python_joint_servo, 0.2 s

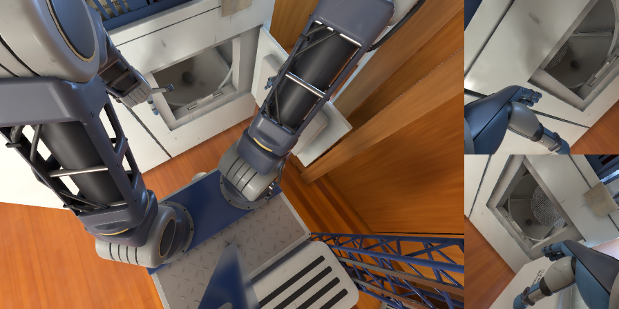R joints 76 23 8 139 -96 -33 30, 422 -405 714, 2 0 -100, 100 4 2, 81, tips 13 -10 103, 18 89 104, 3 90 105, -11 90 102. L joints -40 20 -21 135 34 -10 -13, 610 3 743, 0 0 -100, -100 0 0, 81, tips 13 10 103, 18 -89 104, 3 -89 105, -11 -90 102. Torso joints 335. Camera 109 -29 1300, 31 -19 -93, -51 -86 0
right.servo_j([1.326, 0.405, 0.142, 2.428, -1.677, -0.575, 0.529])
right.gripper.move(0.081)
right.move_thumb(0.013, -0.010, 0.103)
right.move_index(0.018, 0.089, 0.104)
right.move_middle(0.003, 0.090, 0.105)
right.move_ring(-0.011, 0.090, 0.102)
left.servo_j([-0.705, 0.357, -0.374, 2.356, 0.601, -0.183, -0.235])
left.gripper.move(0.081)
left.move_thumb(0.013, 0.010, 0.103)
left.move_index(0.018, -0.089, 0.104)
left.move_middle(0.003, -0.089, 0.105)
left.move_ring(-0.011, -0.090, 0.102)
torso.move(0.335)

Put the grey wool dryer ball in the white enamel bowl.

right.servo_j([1.273, 0.499, 0.202, 2.438, -1.469, -0.574, 0.306])
